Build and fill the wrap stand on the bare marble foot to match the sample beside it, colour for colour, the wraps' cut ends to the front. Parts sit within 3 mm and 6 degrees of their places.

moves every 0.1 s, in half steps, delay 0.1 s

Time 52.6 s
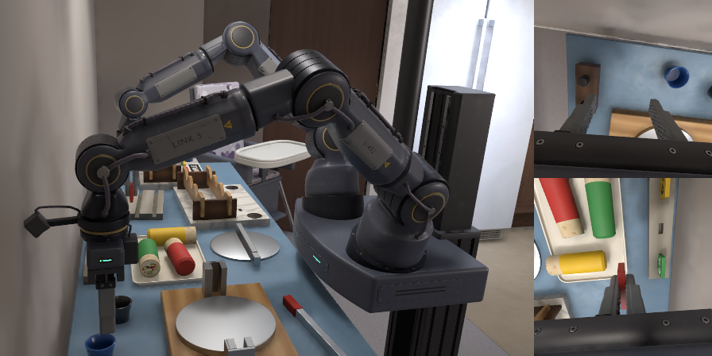C517 R423608565499600500404499472007e484513595 L447606420500600500469500595069e518521443

R582492585
R581496584
R579498582500498500500
R581500584
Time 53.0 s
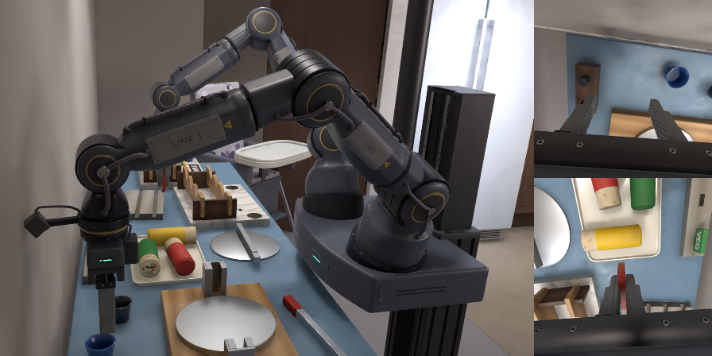C517 R440606582499600500404499472007e498503605 L447606420500600500469500595069e518521443

R581498584
R581498584
R581500584501498499500
R579502582
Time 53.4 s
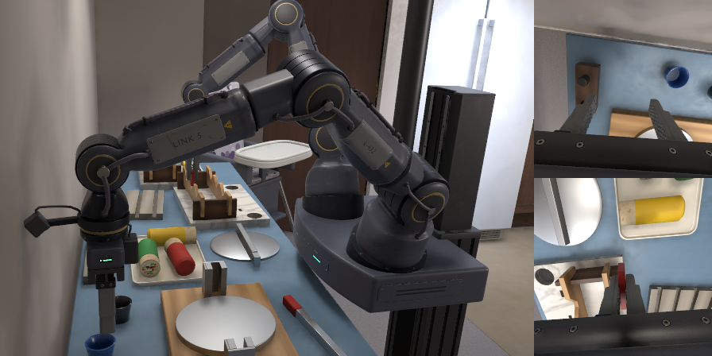C517 R456606599499600500404499471007e513497612 L447606420500600500469500595069e518521443

R581504584
R579506582
R581514584
R579524582500498500500
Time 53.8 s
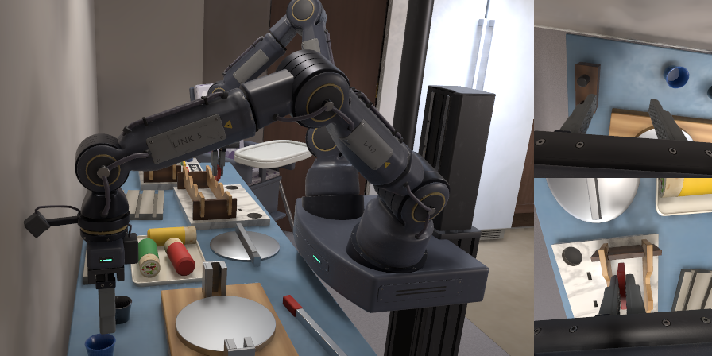C517 R473608616499600500405499470007e527493614 L447606420500600500469500595069e518521443

R572542576
R561562564
R543578545
R521580522
